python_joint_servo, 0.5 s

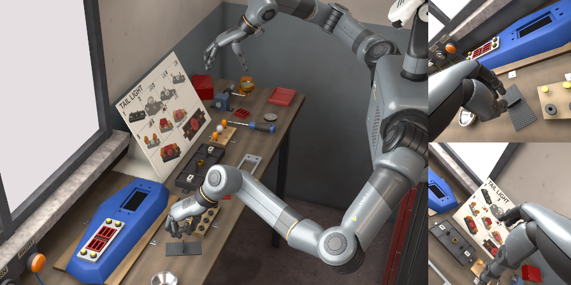R joints 59 80 -30 104 -104 84 -144, 561 -231 359, 0 0 -100, 100 0 0, 96, tips 17 -13 122, 29 106 124, 6 107 125, -18 107 121. L joints 29 47 -41 104 23 -72 60, 622 219 70, -1 0 -100, -99 -16 1, 9, tips 18 -36 121, 25 -61 123, 6 -62 122, -13 -40 65. Torso joints 703. Base. Camera 391 1395 1181, 10 -82 -56, -99 -13 1
right.servo_j([1.028, 1.390, -0.531, 1.820, -1.822, 1.460, -2.508])
right.gripper.move(0.096)
right.move_thumb(0.017, -0.013, 0.122)
right.move_index(0.029, 0.106, 0.124)
right.move_middle(0.006, 0.107, 0.125)
right.move_ring(-0.018, 0.107, 0.121)
left.servo_j([0.500, 0.823, -0.721, 1.808, 0.400, -1.255, 1.042])
left.gripper.move(0.009)
left.move_thumb(0.018, -0.036, 0.121)
left.move_index(0.025, -0.061, 0.123)
left.move_middle(0.006, -0.062, 0.122)
left.move_ring(-0.013, -0.040, 0.065)
torso.move(0.703)
base.move(0.000, 0.000, 0.000)

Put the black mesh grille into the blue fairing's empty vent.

right.servo_j([1.028, 1.389, -0.531, 1.819, -1.822, 1.460, -2.509])
left.servo_j([0.504, 0.795, -0.737, 1.758, 0.375, -1.234, 1.055])
left.gripper.move(0.025)
left.move_thumb(0.017, -0.026, 0.124)
left.move_index(0.026, -0.068, 0.125)
left.move_middle(0.006, -0.068, 0.125)
left.move_ring(-0.013, -0.040, 0.067)
